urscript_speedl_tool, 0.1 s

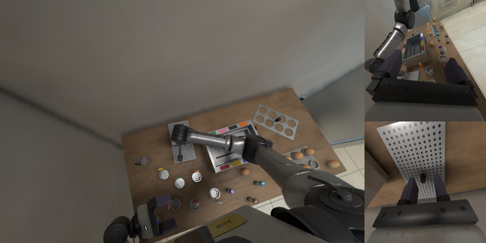R -11 815 173, 0 100 0, -98 0 -18, 36. L -43 591 -123, 94 18 28, 15 54 -83, 94. Base. Camera 901, 0 94 34, 100 0 0

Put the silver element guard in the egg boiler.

speedl(in_tool([-0.080, -0.043, 0.031, 0.00, 0.00, -0.05]), a=5) # right
rq_move(156) # right
speedl(in_tool([0.000, 0.000, 0.000, 0.00, 0.00, 0.00]), a=5) # left
rq_move(0) # left
set_base([0.000, 0.000, 0.00])
